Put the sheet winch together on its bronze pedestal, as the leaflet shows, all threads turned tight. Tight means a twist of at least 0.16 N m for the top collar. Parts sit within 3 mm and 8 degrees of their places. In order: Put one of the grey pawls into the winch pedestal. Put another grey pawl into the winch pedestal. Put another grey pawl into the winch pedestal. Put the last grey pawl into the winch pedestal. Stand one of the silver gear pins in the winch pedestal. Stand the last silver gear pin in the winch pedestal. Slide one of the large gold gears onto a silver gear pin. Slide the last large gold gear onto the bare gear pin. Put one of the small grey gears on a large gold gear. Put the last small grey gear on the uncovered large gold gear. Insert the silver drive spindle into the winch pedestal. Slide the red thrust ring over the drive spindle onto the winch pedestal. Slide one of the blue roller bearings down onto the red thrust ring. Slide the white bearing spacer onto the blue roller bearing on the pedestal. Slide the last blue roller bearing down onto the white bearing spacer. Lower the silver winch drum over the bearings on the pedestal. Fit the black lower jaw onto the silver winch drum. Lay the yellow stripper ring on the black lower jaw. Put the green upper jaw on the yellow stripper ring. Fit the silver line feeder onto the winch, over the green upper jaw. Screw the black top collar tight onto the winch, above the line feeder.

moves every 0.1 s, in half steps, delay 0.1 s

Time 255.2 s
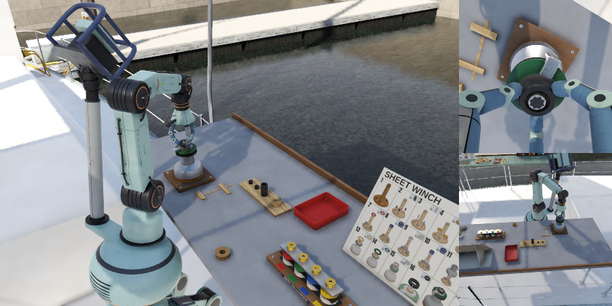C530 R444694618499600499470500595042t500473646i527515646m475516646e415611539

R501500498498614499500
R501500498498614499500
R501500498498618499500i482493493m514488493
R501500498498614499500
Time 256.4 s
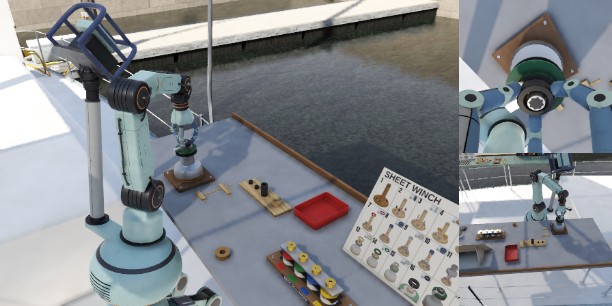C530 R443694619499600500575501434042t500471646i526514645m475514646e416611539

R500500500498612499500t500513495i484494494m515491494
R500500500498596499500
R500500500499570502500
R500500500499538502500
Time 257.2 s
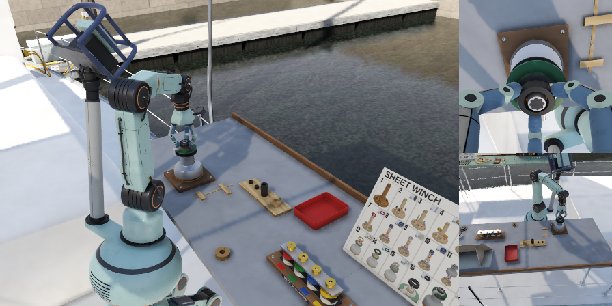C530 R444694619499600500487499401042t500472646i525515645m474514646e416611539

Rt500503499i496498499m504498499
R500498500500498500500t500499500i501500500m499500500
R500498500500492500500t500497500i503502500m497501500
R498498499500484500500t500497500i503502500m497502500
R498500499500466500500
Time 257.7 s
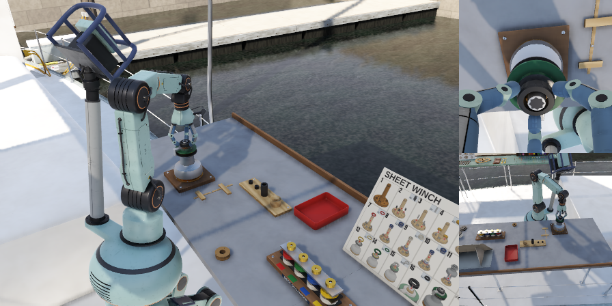C530 R444694619499600499491499400047t500469646i527517646m471515646e416611539

R500500500500442500500t500497500i501500500m499501500
R501500498502416501500i501500501m500501500
R499500497502394501500t500498500m500501500
R499500497503384499500i501500501
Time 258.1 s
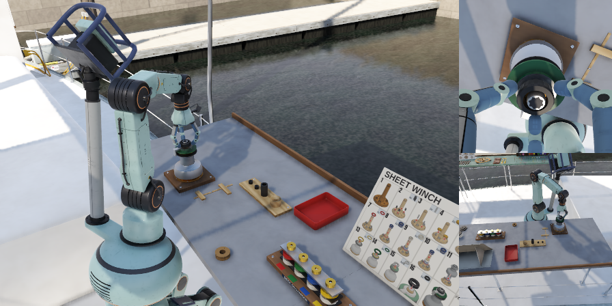C530 R443694619498600499541500409052t500466646i529517646m470517646e416611539

R499500497503384499500
R501500498502384501500
R501500498500382500500
R501500498500384500500
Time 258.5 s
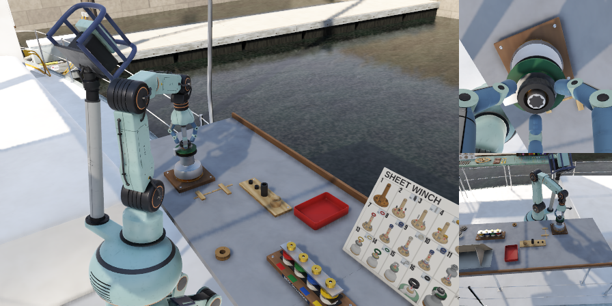C530 R443694618499600500596501473053t500465646i530518647m470517646e415611538

R501500498502382501500
R503500499502382501500
R503500499502382501500
R502500501502382501500
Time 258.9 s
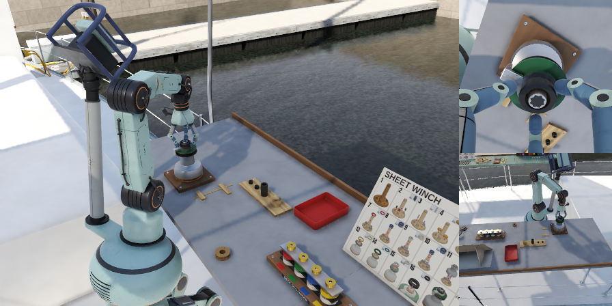C530 R444694618499600499582501558053t500465646i530518647m470517646e415611538

R502500501503382499500
R502500501503382499500
R502500501500384500500
R502500501500382500500
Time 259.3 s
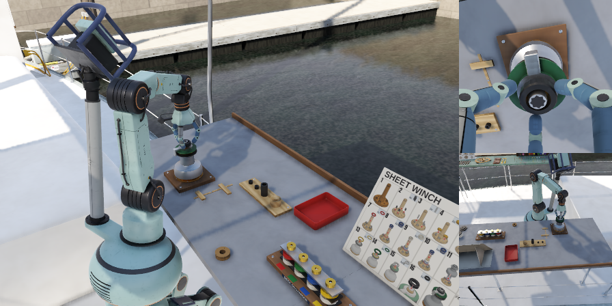C530 R444694618499600500506500600053t500465646i530518647m470517646e415611538

R502500501502384501500
R501500503503382499500
R501500503503384499500
R499500502500384500500
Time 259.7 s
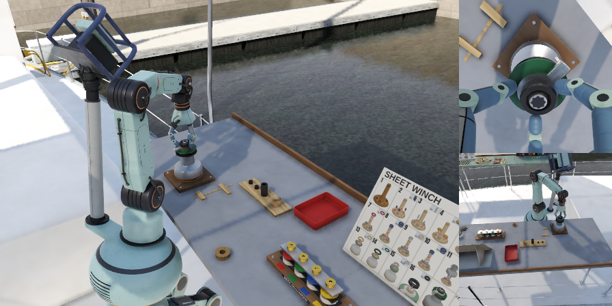C530 R444694618499600500426499568053t500465646i530518647m470517646e415611539

R499500502500382500500
R499500502503382499500
R499500502503384499500
R497500501502384501500
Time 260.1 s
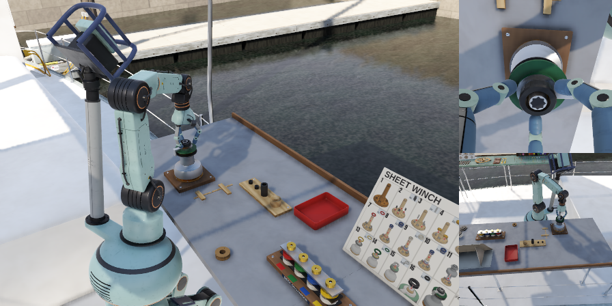C530 R444694619499600500401499487053t500465646i530518647m470517646e416611539

R497500501502386501500
R498500499502404501500
R498500499500428500500
R500500500500462500500
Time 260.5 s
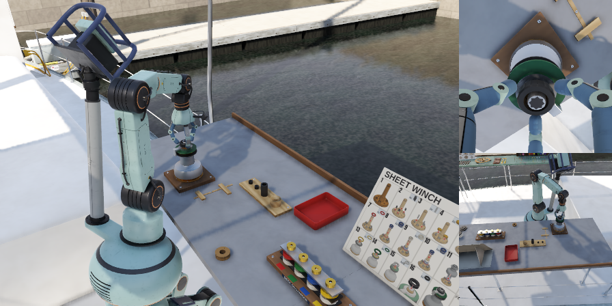C530 R444694619498600499438499421053t500465646i530518647m470517646e416611539

hold
hold
Rt500505500i495497500m504498500
hold
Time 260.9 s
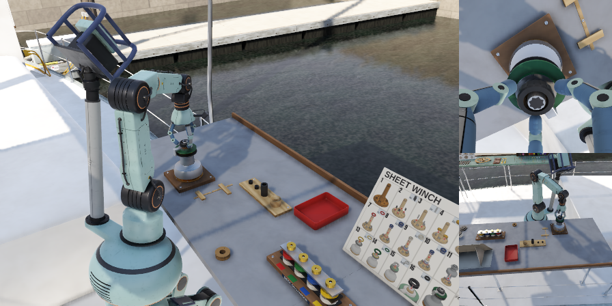C530 R444694619499600499448499415053t500466646i530517647m470517646e416611539

R500500500500502500500t500505500i495497500m504498500
R500500500500504500500t500505500i495497500m500499500
R500500500500508500500t500502499i496498498m503498499
R500500500500514500500t500507498i490494496m510494497
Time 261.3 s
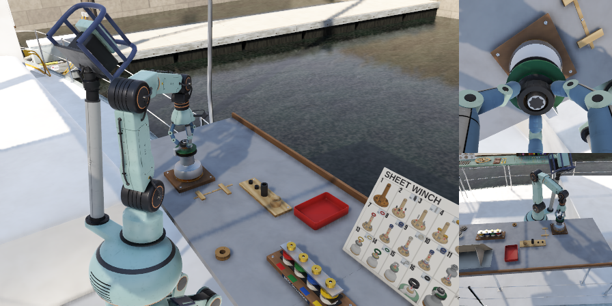C530 R444694619499600499446499416045t500471647i526515647m472516647e416611539

R500500500500534500500t500511496i484491493m516490494
R502500501500558500500t500513495i482491492m517490493
R502500501498584499500
R503500499498606499500m516489493
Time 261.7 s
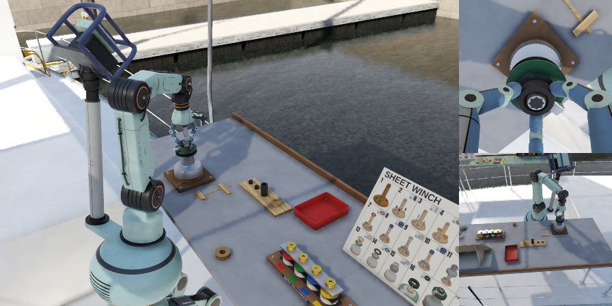C530 R444694619498600500421499439042t500472646i525514646m474516646e416611539

R503500499498616499500t500511496
R503500499498616499500m515489493
R503500499498616499500
R503498499498616499500
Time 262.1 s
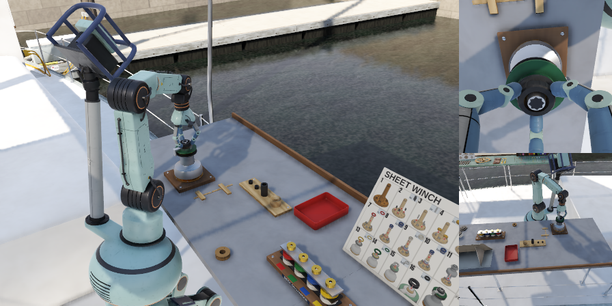C530 R444694619499600500402499520042t500472646i525515646m474516646e416611539

R504498497497620501500
R504500497497618501500
R504500497498616499500
R504498497498616499500
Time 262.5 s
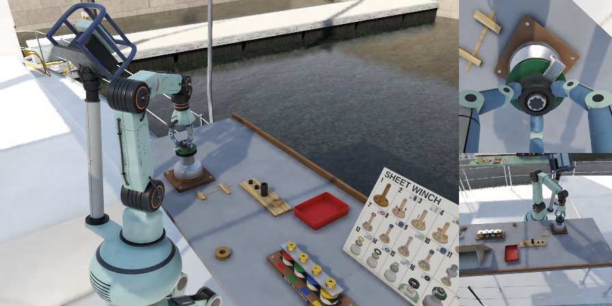C530 R444694618498600499445500583042t500473646i526515647m475517646e415611539

R504498497498616499500i481492492m514487493
R502500496497618501500
R502498496497618501500
R502498496497618501500
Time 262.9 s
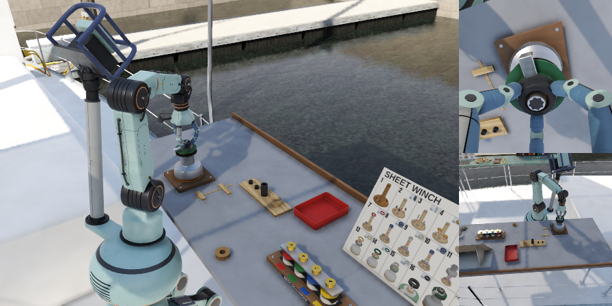C530 R443694618499600500539501592042t500472646i526515647m476516646e415611538

R502498496498618499500m513487494
R502498496498616499500
R500498496498618499500
R499498497497618501500i480493492m512489494
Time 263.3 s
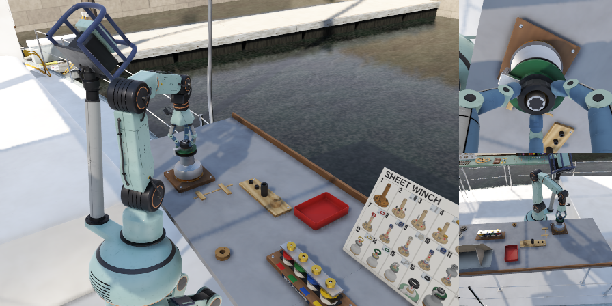C530 R443694619499600500596501528042t500472646i526514646m476515646e415611538

R499498497497616501500
R499498497498616499500
R499498497498616499500
R499498497498618499500
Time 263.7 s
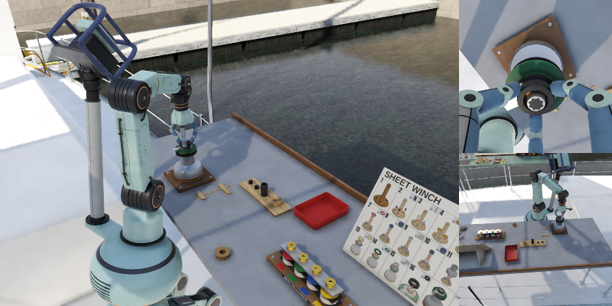C530 R443694619499600499582500443042t500471646i526514646m475515646e416611539

R500498500497616501500
R500498500499614502500t500513495i481495493
R498498499500594500500
R498498499498570499500
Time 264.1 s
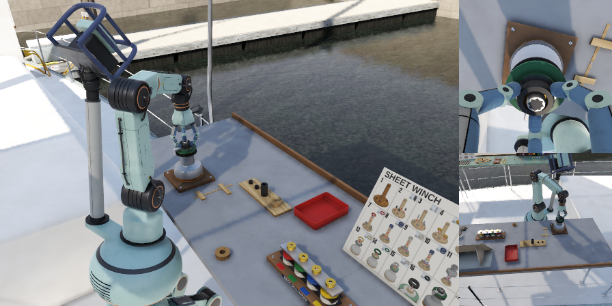C530 R444695619499600500511500401042t500471646i524515646m474514646e416611539

R498498499498540499500i483493493m515490494
R498498499500514500500
hold
hold
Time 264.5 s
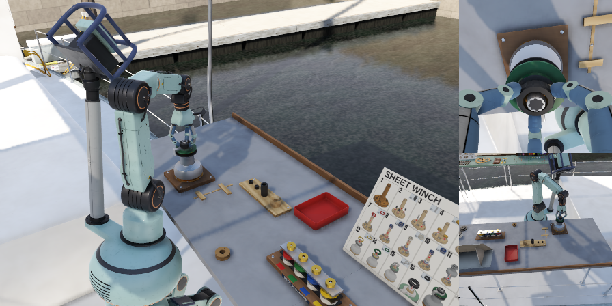C530 R444695619499600500486500401042t500472646i524515646m473514646e416611539

Rt500506498i491496497m508495497
R498498499500496500500t500499500i499500500m501500500
R498498499500492500500t500498500i502501500m498501500
R498498499500484500500t500496500i503502500m497502500
R498500499500464500500m497502500
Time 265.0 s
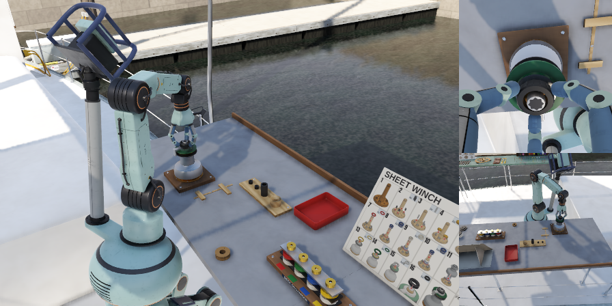C530 R444694619499600500490500400047t500469646i526516647m472515646e416611539

R498500499500442500500m499501500
R498500499500418500500t500499500i502501500
R500500500502402501500t500499500i502501500m500501500
R501500498502394501500
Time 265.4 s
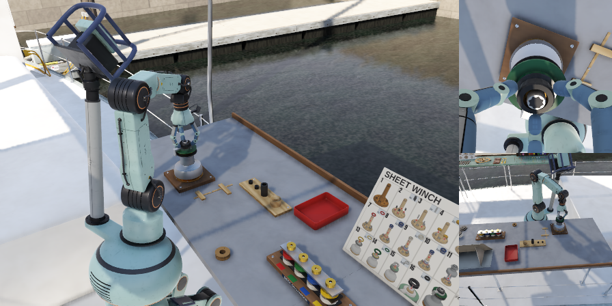C530 R443694619499600499539500408051t500466646i528517647m470516646e416611539

R499500497502390501500t500499500
R499500497502390501500i501500500
R501500498502392501500
R503500499501394498500
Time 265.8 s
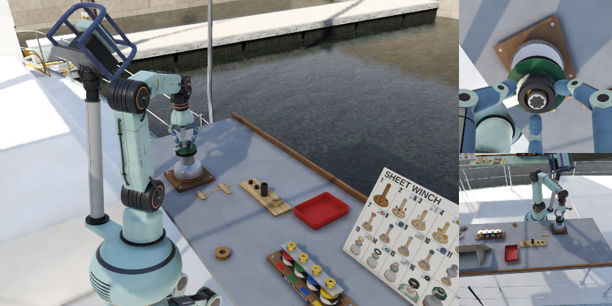C530 R443694618498600500594501465053t500465646i530518647m470517646e415611538

R503500499501390498500
R501500498502394501500
R501500498502392501500
R503500499502392501500
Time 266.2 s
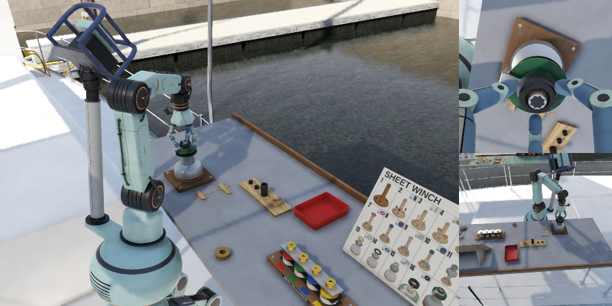C530 R444694618499600500590501544054t500465646i530518647m470517646e415611538

R502500501500390500500
R502500501500392500500i500499500
R502500501502390501500
R502500501502392501500
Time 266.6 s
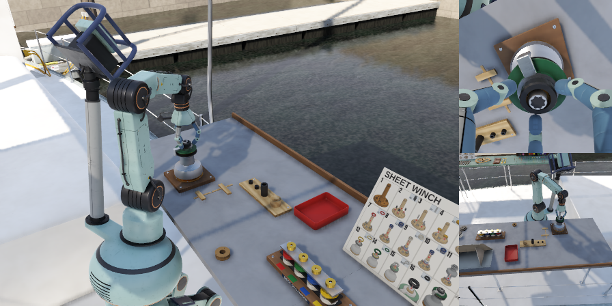C530 R444694618499600499528501596054t500465646i530518647m470517646e415611538

R502500501503392499500
R502500501503392499500
R502500501501390498500
R501500503500392500500
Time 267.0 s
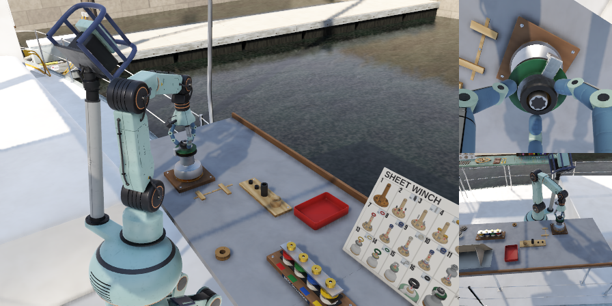C530 R444694618499600500449499586054t500465646i530517647m470517646e415611538

R499500502500394500500
R499500502502392501500
R499500502502392501500
R499500502503392499500
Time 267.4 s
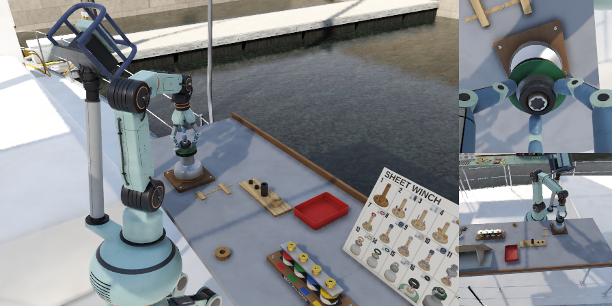C530 R444694619498600499402499522054t500465646i530517647m470517646e416611539

R499500502503392499500
R497500501502390501500
R497500501500392500500
R499500502501410498500
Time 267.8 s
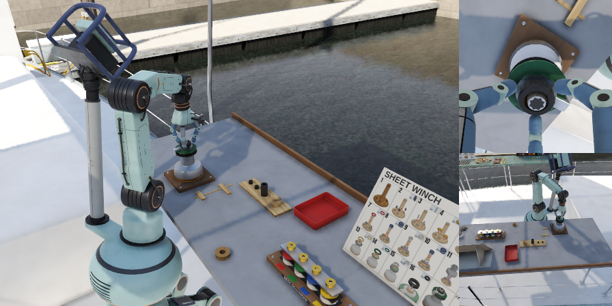C530 R444694619498600499417498444054t500465646i530517647m470517646e416611539

R500500500502430501500
R498500499502462501500
hold
hold
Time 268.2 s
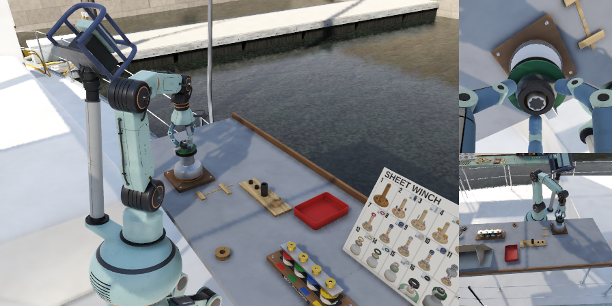C530 R444694619499600500448499414054t500465646i530517647m470517646e416611539

hold
Rt500504500i496498500m504498500
hold
R500500500500502500500t500504500i496498500
R500500500500504500500t500504500i496498500m504498500
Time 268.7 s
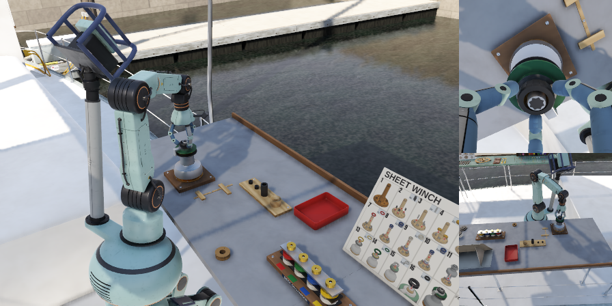C530 R444694619499600500448499415047t500469646i527516647m473516646e416611539

R500500500500508500500t500504500i498499500m499500500
R500502500500514500500t500501500m501499500
R503502499498534499500t500505498i492496497m508495497
R503500499497558501500t500509496i485492494m515491494
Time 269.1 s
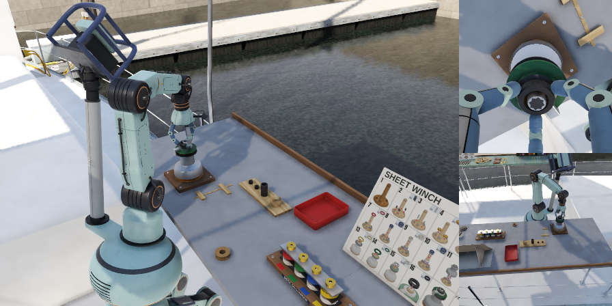C530 R444694619499600500440499420045t500471647i527515647m473516647e416611539

R502500501499586502500t500512496i483491493m518489493
R503500499500606500500t500511496m517489493
R503500499498614499500i483492493
R503500499498618499500
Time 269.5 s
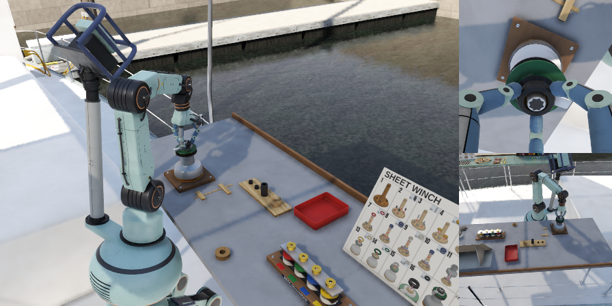C530 R444695619498600500403498475042t500472646i525514646m474516646e416611539

R503498499498618499500m516488493
R504498497498618499500
R504500497497618501500
R504500497497616501500
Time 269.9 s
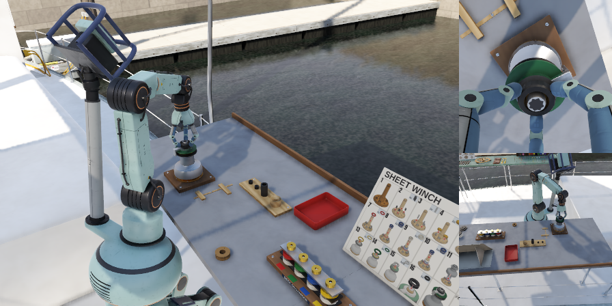C530 R444695618499600500420499560042t500473646i525514646m474516646e415611539

R504498497498616499500
R504498497498618499500
R504500497497618501500i482493493
R502500496497618501500
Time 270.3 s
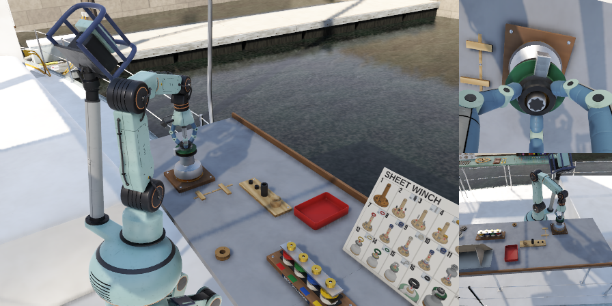C530 R444695618499600500484500599042t500473646i526514646m475516646e415611538

R502498496498618499500
R502498496498616499500
R502498496497618501500
R502498496497618501500
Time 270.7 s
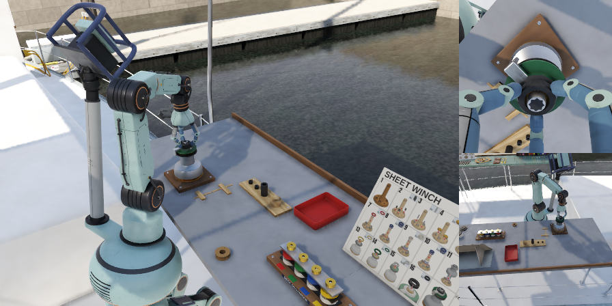C530 R443695618499600500574501567042t500472646i526514646m475516646e415611538

R502500496497618501500i480494492m514487493
R500498496497618501500
R499498497497620501500
R499500497498618499500
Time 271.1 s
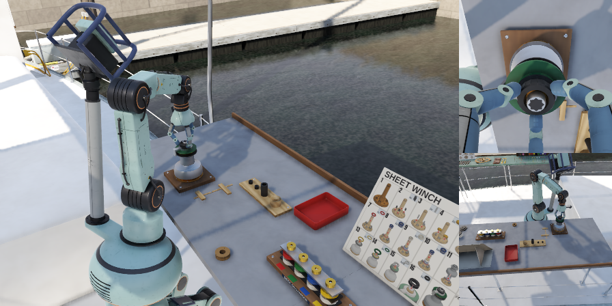C530 R443695619499600500599501485042t500472646i526514646m475515646e416611538

R499498497498618499500i480496493m514489494
R499498497497618501500
R501498498497616501500
R500498500498614499500
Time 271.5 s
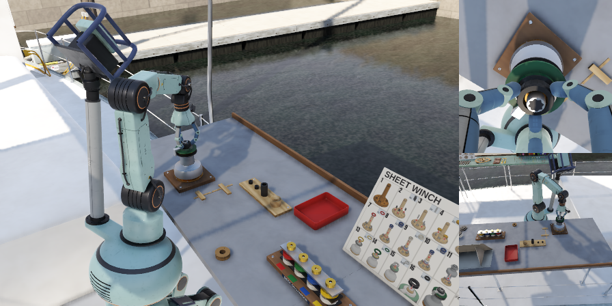C530 R444695619499600499550500413042t500471646i525514646m474514646e416611539

R498498499498594499500t500512496i483495494m516490493
R498498499500572500500
R498498499500540500500
R498498499500514500500
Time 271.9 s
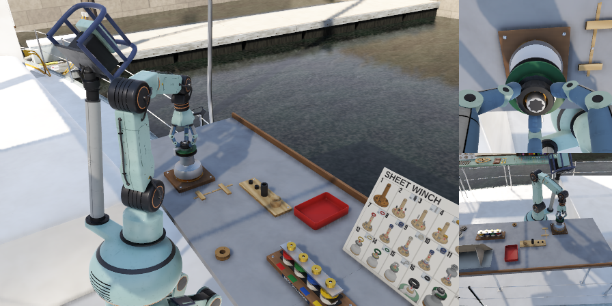C530 R444695619499600500493499400042t500472646i524515646m473514646e416611539

hold
hold
R498498499500498500500t500509497i488495496m513492495
R498498499500496500500t500503499i496498499m504497499
R498498499500492500500t500499500i501501500m499501500
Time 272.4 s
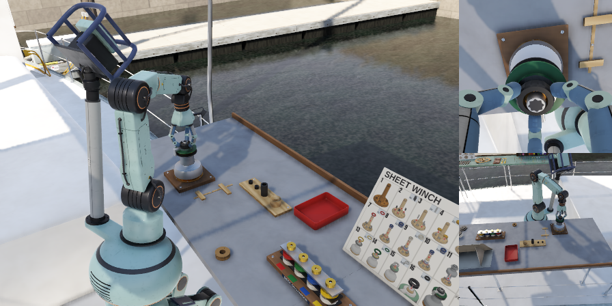C530 R444695619499600500486500401042t500471646i524515646m473514646e416611539

R498498499500484500500t500497500i502502500m497502500
R498500499500464500500t500496500i503502500m497502500
R498500499500444500500
R498500499500424500500i502501500
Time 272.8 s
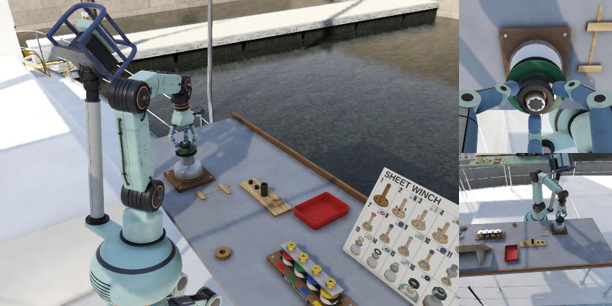C530 R443695619499600500501500400049t500468646i527517647m471516647e416611539

R500500500502410501500t500499500i502501500
R501500498502404501500t500499500m500501500
R499500497502404501500i502500500
R499500497502402501500
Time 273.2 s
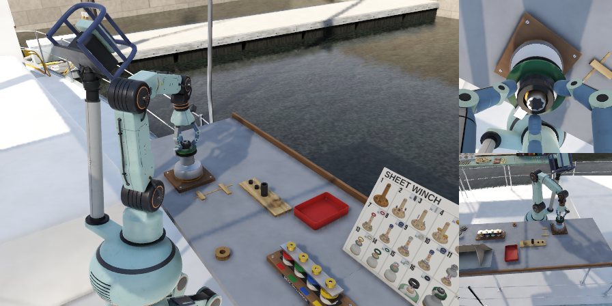C530 R443695619499600499561500421053t500466646i529518647m470517647e416611539

R501500498502402501500
R501500498501402498500
R501500498501404498500
R501500498502416501500
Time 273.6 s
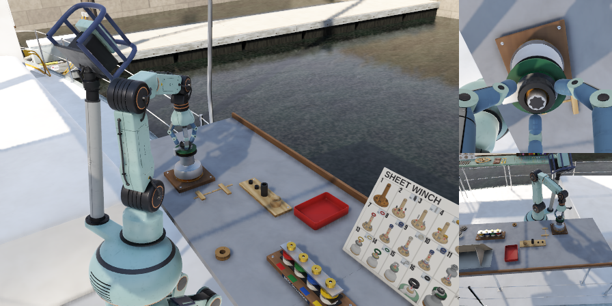C530 R443695618499600499598501482054t500465646i530518647m470517647e415611538

R500500500502434501500
R500500500500462500500
R500500500500486500500
hold
